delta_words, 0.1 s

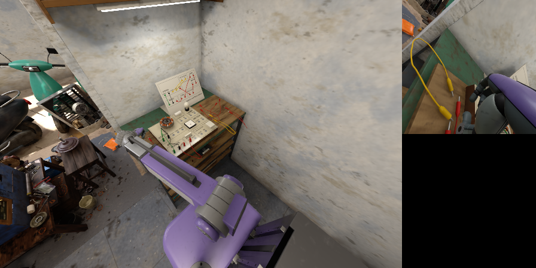R -400 745 588, 33 92 19, -33 -7 94, 6, tips 18 30 104, 18 66 105, 6 36 87, -8 32 78, -19 33 70. Base. Head -42 50. Camera 1673, 0 76 65, 100 0 0

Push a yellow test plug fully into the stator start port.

R right 2 down 9 near 2 tipaway 4 cw 4 tipright 12 close 1t500500500i500500500m500500500r500500499l500500500 B500500500
